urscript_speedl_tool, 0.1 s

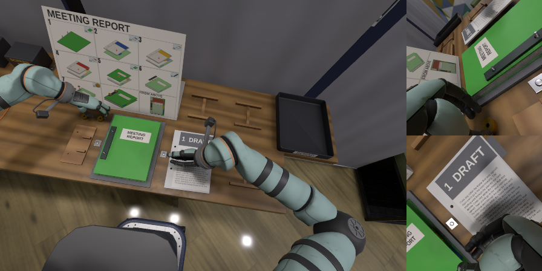R -23 569 188, -93 34 13, 34 94 -5, 15, tips 13 26 104, 18 53 105, 3 53 105. L -298 645 355, 0 100 0, -99 0 -13, 26, tips 13 -21 104, 18 -59 105, 3 -61 105. Base. Camera 679, 11 90 42, 99 -12 0

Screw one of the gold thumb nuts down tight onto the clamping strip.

speedl(in_tool([0.000, 0.000, 0.000, 0.00, 0.00, 0.00]), a=5) # right
rq_move(207) # right
set_thumb([0.000, 0.000, 0.000]) # right
set_index([0.000, 0.000, 0.000]) # right
set_middle([0.000, 0.000, 0.000]) # right
speedl(in_tool([0.007, -0.004, 0.056, 0.00, 0.00, 0.00]), a=5) # left
rq_move(166) # left
set_thumb([0.000, 0.056, 0.017]) # left
set_index([0.000, -0.023, 0.009]) # left
set_middle([0.000, 0.000, 0.000]) # left
set_base([0.000, 0.000, 0.00])
